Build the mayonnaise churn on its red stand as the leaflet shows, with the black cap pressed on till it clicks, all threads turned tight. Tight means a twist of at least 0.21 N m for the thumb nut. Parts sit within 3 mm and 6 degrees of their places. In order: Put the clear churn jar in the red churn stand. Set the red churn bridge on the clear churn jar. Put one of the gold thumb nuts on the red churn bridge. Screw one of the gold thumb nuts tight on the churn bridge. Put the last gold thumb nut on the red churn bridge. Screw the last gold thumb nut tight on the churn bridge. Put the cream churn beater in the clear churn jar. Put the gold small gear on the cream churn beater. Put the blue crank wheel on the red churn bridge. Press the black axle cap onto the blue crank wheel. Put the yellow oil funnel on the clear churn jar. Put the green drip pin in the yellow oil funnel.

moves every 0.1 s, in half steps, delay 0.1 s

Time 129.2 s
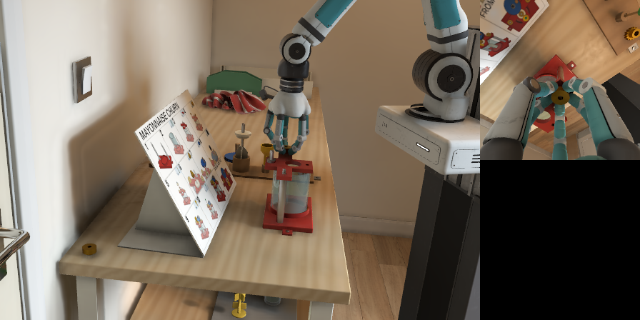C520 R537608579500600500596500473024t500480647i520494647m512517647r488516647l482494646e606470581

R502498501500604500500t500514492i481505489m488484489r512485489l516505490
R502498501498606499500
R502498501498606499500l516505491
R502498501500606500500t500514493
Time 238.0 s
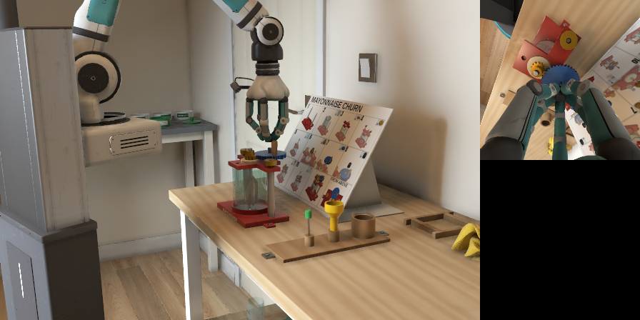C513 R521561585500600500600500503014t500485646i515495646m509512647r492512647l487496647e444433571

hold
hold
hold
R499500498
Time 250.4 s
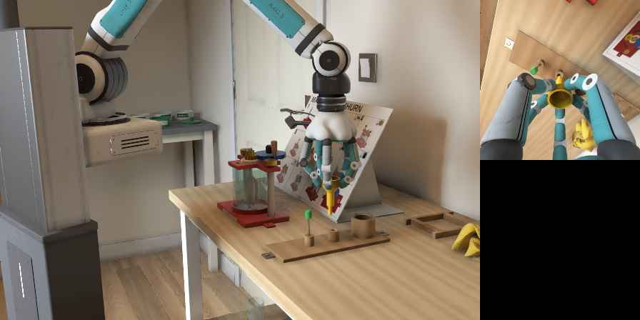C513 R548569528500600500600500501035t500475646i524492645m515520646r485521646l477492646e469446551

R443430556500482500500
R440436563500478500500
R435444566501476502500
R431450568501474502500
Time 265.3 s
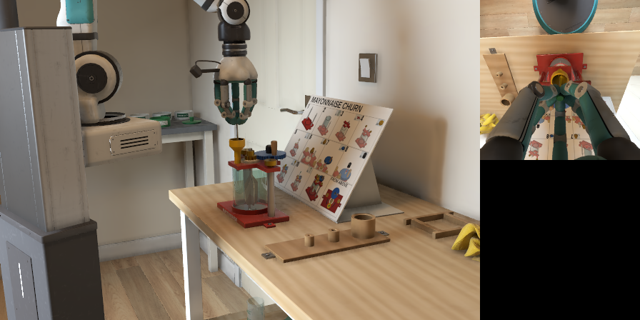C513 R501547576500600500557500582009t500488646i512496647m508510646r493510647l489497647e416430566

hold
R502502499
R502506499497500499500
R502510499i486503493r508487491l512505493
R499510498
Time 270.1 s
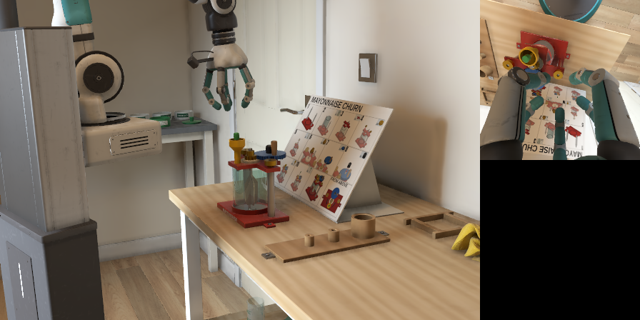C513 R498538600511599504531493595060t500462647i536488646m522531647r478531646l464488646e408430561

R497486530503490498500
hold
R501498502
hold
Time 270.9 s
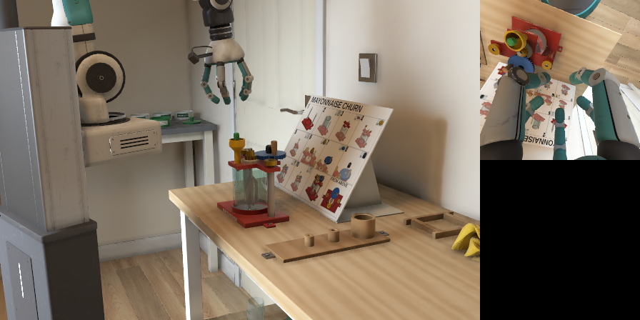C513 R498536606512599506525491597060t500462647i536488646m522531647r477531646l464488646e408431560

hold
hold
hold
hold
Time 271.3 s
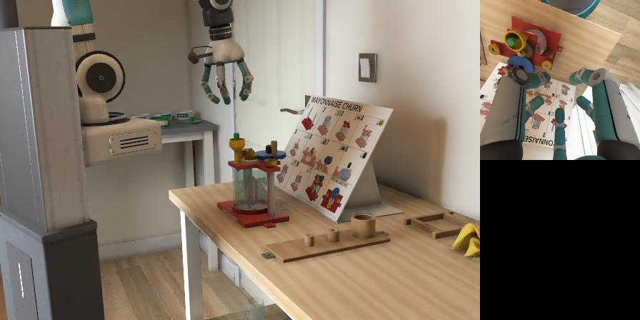C513 R498536606512599506525491596060t500462647i536488646m522531647r477531646l464488646e408431560

done
